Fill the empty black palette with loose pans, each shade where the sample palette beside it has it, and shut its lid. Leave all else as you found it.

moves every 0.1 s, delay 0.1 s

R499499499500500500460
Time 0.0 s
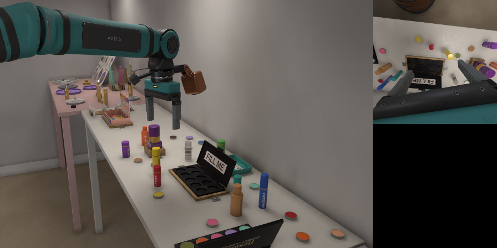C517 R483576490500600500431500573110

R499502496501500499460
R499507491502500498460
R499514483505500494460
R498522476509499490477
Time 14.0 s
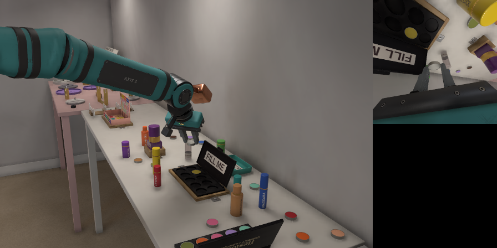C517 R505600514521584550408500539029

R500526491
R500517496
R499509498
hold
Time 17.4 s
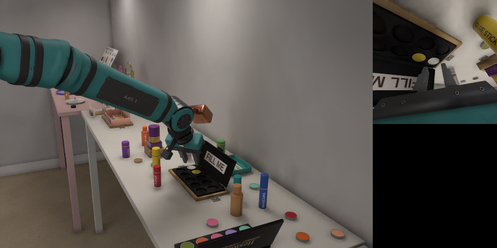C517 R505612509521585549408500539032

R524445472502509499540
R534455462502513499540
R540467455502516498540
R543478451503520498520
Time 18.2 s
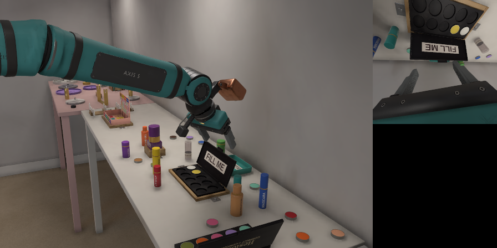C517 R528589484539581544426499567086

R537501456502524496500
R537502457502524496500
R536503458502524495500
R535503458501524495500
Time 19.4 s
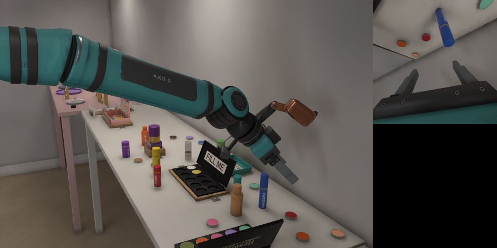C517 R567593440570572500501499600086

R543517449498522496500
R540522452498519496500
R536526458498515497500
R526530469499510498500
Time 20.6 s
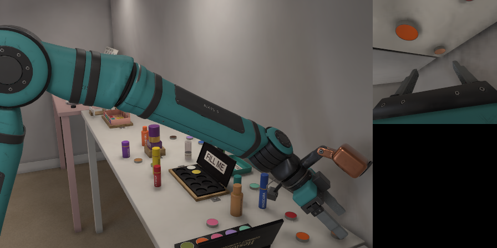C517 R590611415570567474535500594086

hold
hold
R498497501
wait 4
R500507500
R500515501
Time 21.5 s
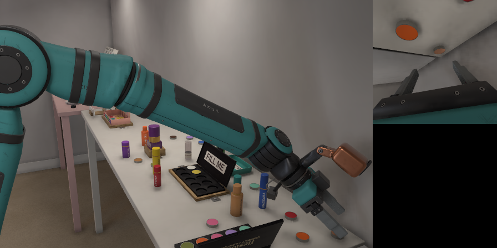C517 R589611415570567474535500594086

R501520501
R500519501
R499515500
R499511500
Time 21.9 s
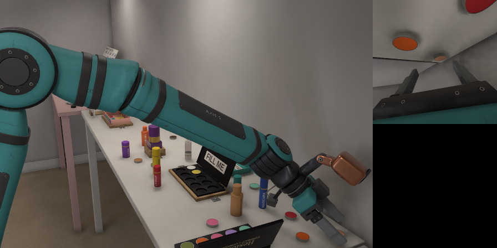C517 R590617415570567474535500594086

R499506500
hold
hold
hold
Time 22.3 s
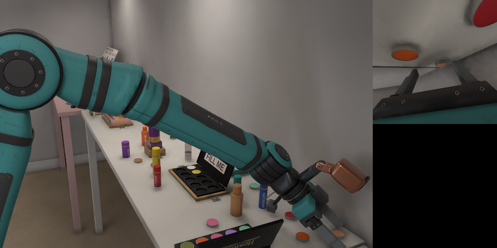C517 R590620415570567474535500594086

R499498500500500500460
R499498500500500500460
R499498500500500500460
R499499500500500500477
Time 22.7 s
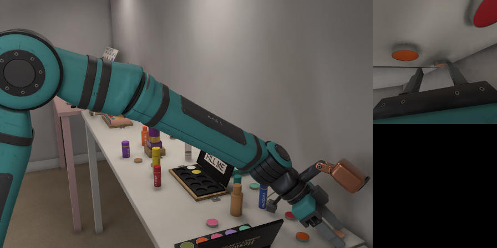C517 R590620415570567474535500594050

hold
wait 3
R499491500
R498482500
R497469502
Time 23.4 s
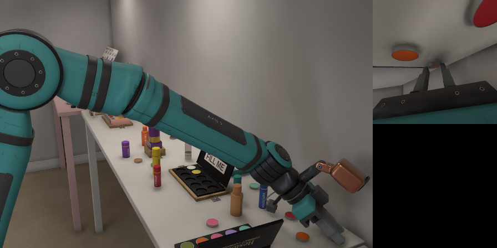C517 R590620415570567474535500594029

R494462504500499500500
R491459508500498500500
R486457513500496500500
R478457522500492500500
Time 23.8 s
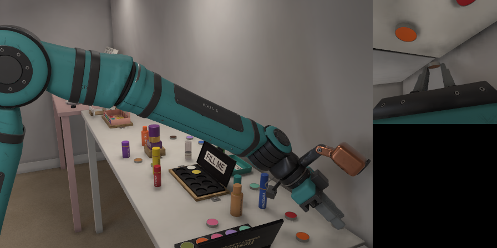C517 R589609417570567474534500594029

R470458531500488500500
R462463539500483500500
R458469542500480500500
R457478543500477500500
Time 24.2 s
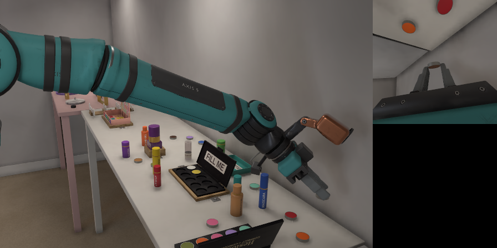C517 R580595426572567483523500597029

R459484541501476500500
R461489540501476500500
R463492538501476500500
R464494537501476500500
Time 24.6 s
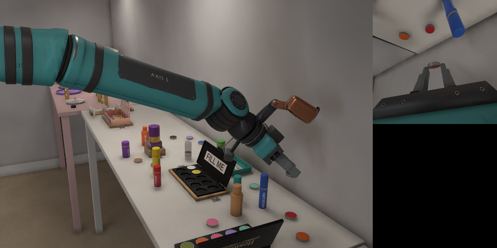C517 R567589438574567500499500600029

R464496537501476500500
R464498536500476500500
R464499536500476500500
R464500536500475500500
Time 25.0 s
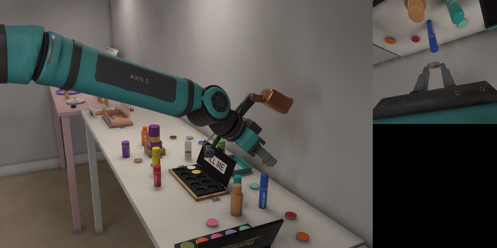C517 R554588452571567523468500595029

R464500536501475500500
R464502536501476501500
R463504537501476501500
R461506540501476501500
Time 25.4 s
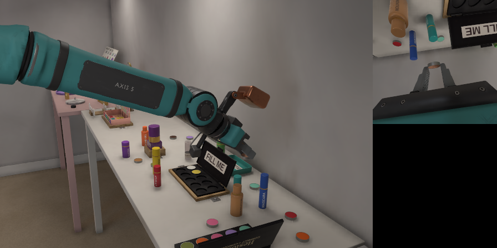C517 R541588464561567542443501582029

R458508541501476500500
R455514544501476500500
R454520545500477500500
R458529542500480501500
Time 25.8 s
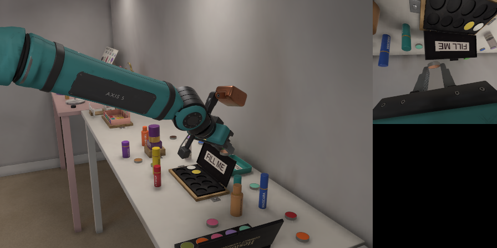C517 R528591478547567557423500563029

R464535536500485501500
R474539524501490501500
R484537514
R492529506
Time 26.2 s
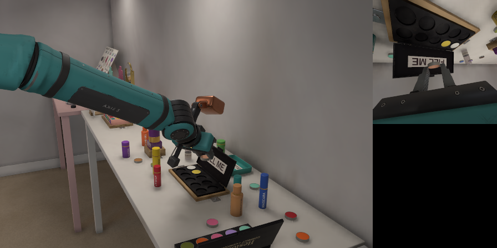C517 R515602491535567565412500547029

R497519502
R499510500
hold
hold
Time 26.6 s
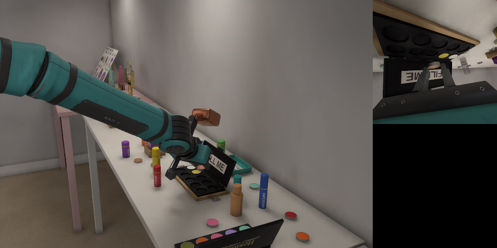C517 R513610492534567566411500546029

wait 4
R499499499
hold
hold
R500505499
R499510499
R499514499
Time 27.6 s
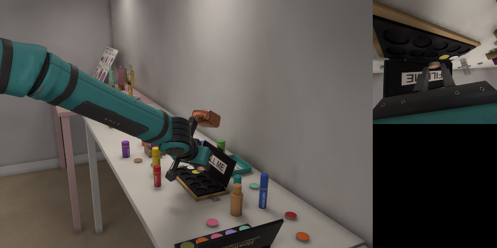C517 R513612492534567566411500546029

R499513499
R499511499
R499508499
R499504500
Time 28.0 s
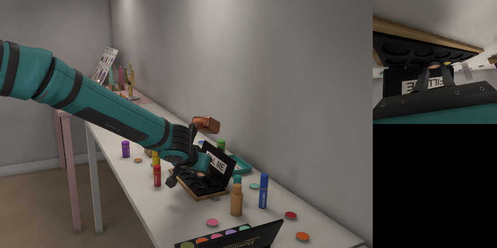C517 R513616492534567566411500546029

R500501500500500500503
hold
hold
hold
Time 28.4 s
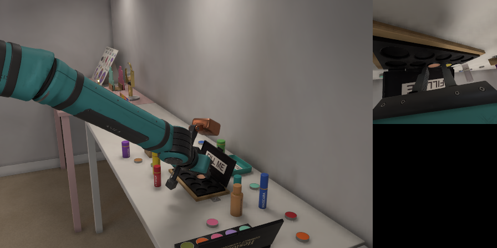C517 R513617492534567566411500546032

R499491500
R498482501
R492471509499499499500
R485467520498498500500
R475469534497497501500
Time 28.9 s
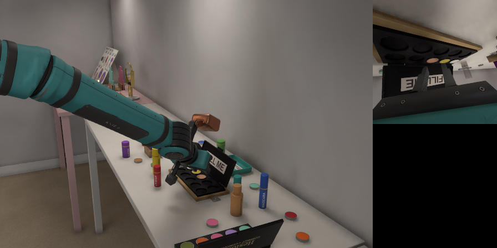C517 R513613493533567566411500545032

R466475544496496502514
R457483548495494502500
R451489548494493503500
R446493545493492503500
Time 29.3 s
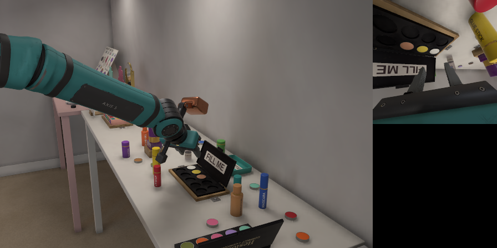C517 R502604506530571564409501541046

R443497542493491503500
R439499537493491503500
R437502532493492503500
R437505527494493503500
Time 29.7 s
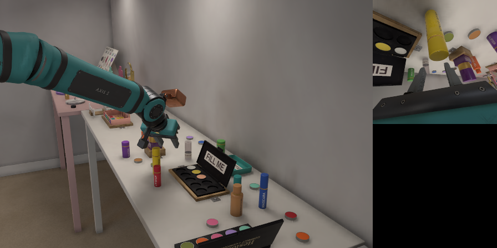C517 R486603519522576561406501534046

R440508521495494502500
R450513514497496502500
R462516508498497501500
R478516504
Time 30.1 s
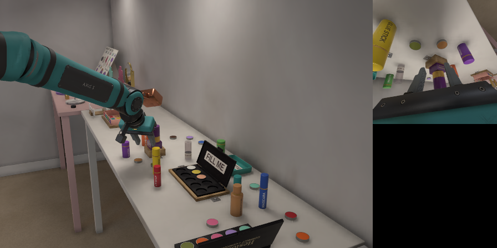C517 R463606529516581556403501526046

R490514501
hold
R499503499500500501500
hold
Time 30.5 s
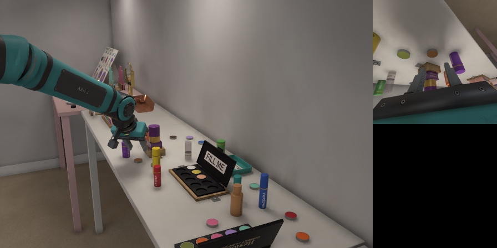C517 R457611530515582555403501524046

R500499499
hold
hold
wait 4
R500506498
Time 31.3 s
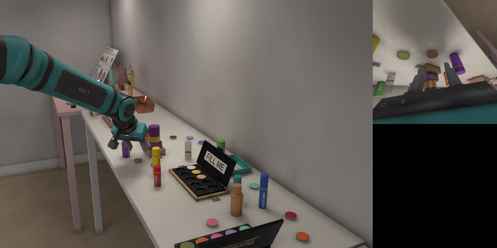C517 R457612530514582555403500524046

R501514498
R501519498
R501519499
R500514498
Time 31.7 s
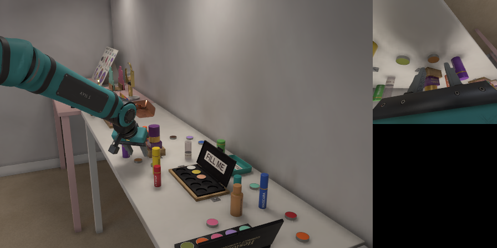C517 R458616530514582555403500524046

R499510498
R500505499
R500503499
hold
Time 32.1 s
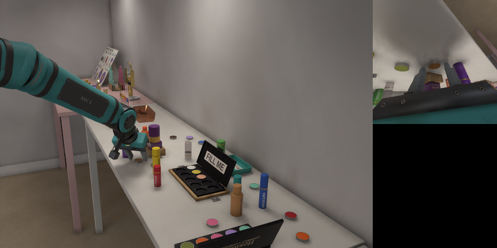C517 R458620529514582555403500524046

hold
hold
R500498499500500500481
hold
hold
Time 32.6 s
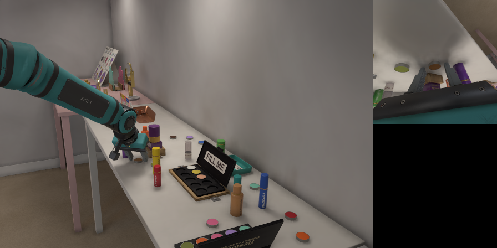C517 R458621529514582555403500524043

hold
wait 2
R500491499
R501482499
R508469496
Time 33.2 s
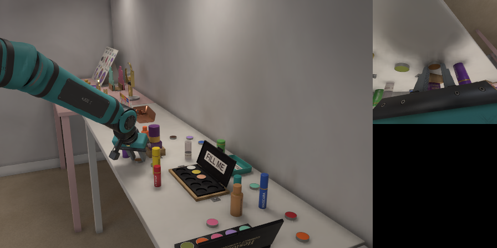C517 R458620529514582555403500524029

R518462492500501500500
R533462486500502500500
R546467480500504500500
R555476474500505500500
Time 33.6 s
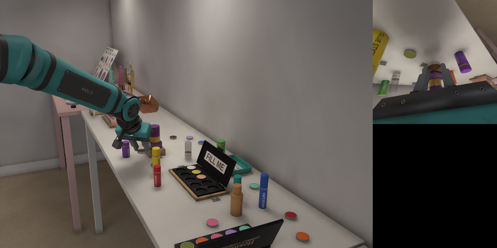C517 R463609528515582555403500525029

R559483469501506500500
R559489464501507499500
R558493461500508499500
R555496457500508499500
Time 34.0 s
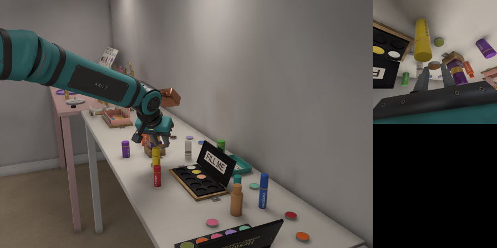C517 R480603520517582555405499530029

R552499454500508500500
R549501450500507500500
R546503448500507499500
R541506448500506499500
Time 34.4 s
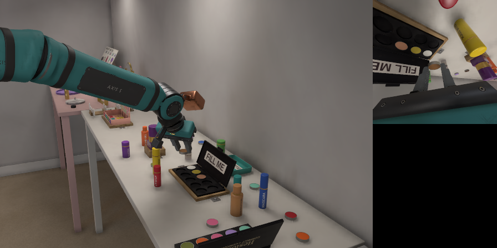C517 R501602504522582553408499540029

R536509450499506499500
R527514459
R519517469
R510517482500501500500
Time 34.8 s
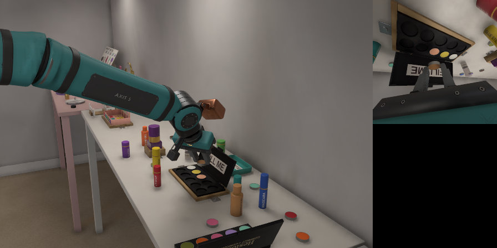C517 R514605487526582551411500546029

R504514491500501500500
R500508497
hold
hold
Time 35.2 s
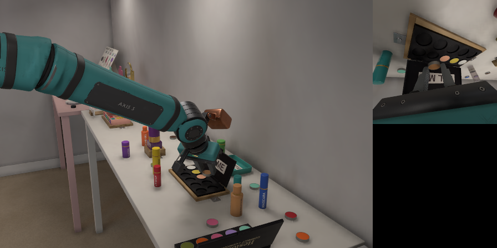C517 R517610483526582551411500546029

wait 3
R499499500
hold
R499499501
hold
hold
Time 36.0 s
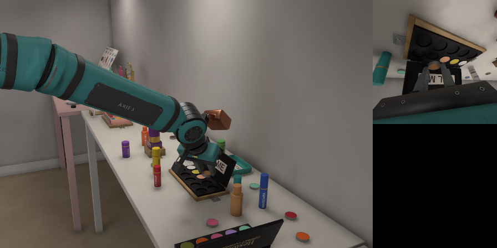C517 R517611483527582551412500547029

hold
R499504499
R499510499
R499514499
R499514500
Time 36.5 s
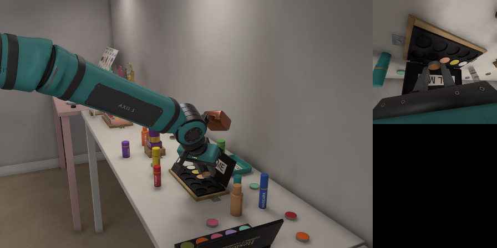C517 R517612483527582551412500547029

R499511500
R499508500
hold
R499502499500500500503
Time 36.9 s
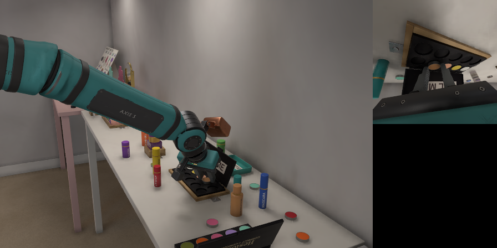C517 R517617483527582551412500547029

hold
hold
hold
hold
hold
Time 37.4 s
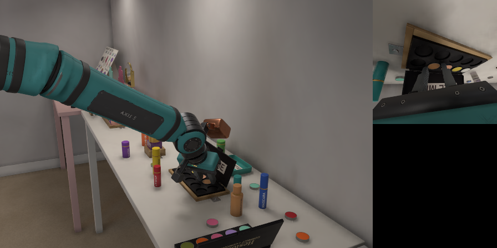C517 R517618483527582551412500547032

hold
R499490500
R499480501
R497463508500499499500
R495452518500498499500
R491450533500496500500
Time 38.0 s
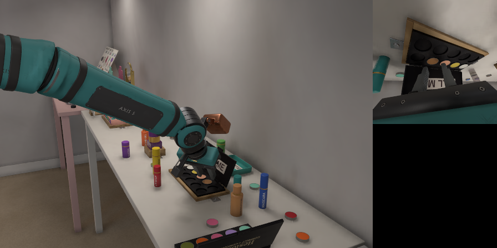C517 R516614483527582551412500547032

R487455546501494500514
R484466557501492500500
R482475563501490499500
R481484567501489500500
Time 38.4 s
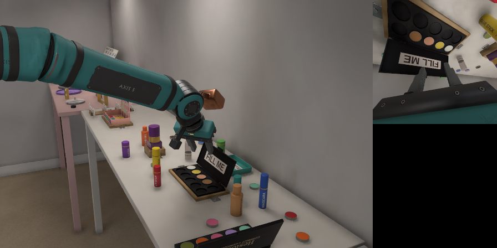C517 R513597497524582552409500541046

R480488568502488500500
R480493569502487500500
R480496569502486500500
R480499569502485500500
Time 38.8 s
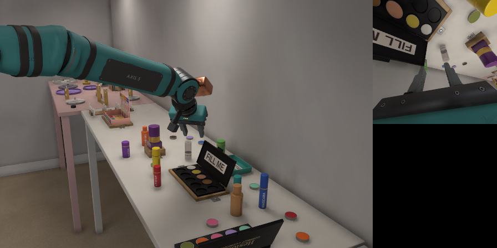C517 R507593517518581555405500530046

R480501569502485500500
R480502569502485500500
R481504568502485500500
R481506568502486500500
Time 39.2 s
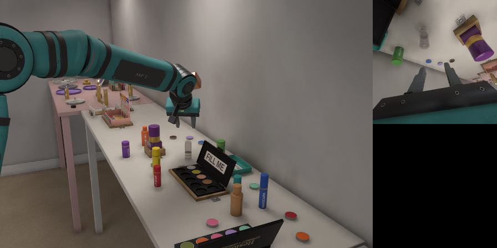C517 R499593544507581559401500511046

R481507568502486500500
R481510567502488500500
R481513566502489500500
R482518562502490500500
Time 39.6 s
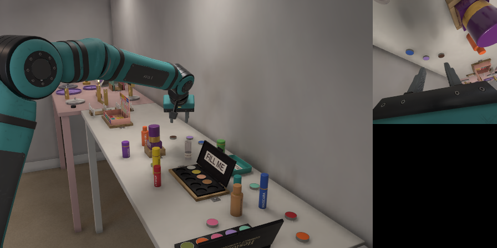C517 R492596568497580560400500495046

R484522556502492501500
R488526542
R492528528501497500500
R496523514
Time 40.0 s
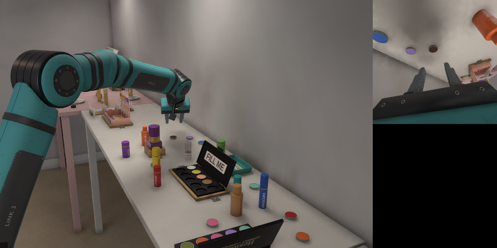C517 R486604588491579560401500485046

R498517505
R500509500
hold
hold
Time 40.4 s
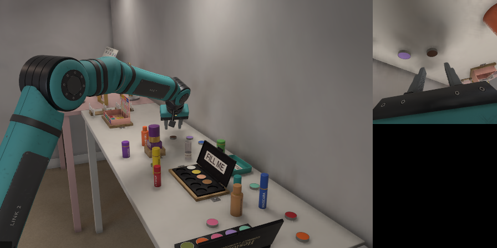C517 R485611591491579561401501484046

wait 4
R500497498
R501497498
hold
hold
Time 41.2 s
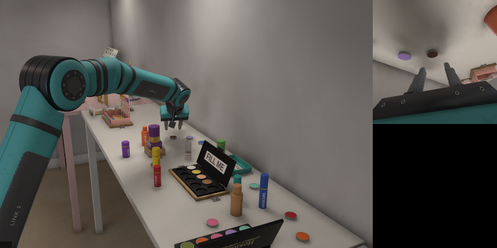C517 R485611591491579561401501484046

hold
R500506499
R500514499
R500520499
